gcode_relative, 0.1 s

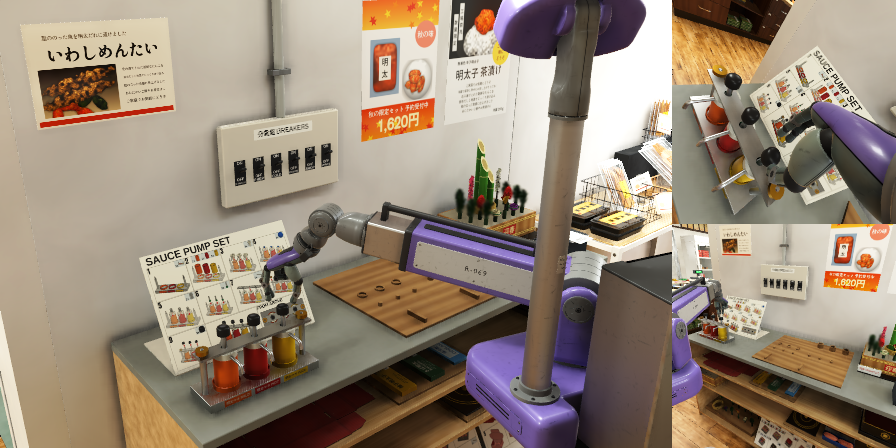R 492 485 202, -1 0 -100, 68 74 0, 44, tips 15 18 122, 24 76 123, 6 77 123, -8 30 73, -17 31 64. Base. Camera -859 899 925, 86 -35 -36, -38 -92 0

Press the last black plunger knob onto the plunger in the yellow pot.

G91 G1 X0.0 Y0.0 Z0.0 A0.0 B0.0 C0.0 S44.6
M100 (ring) 0.4 0.4 1.6
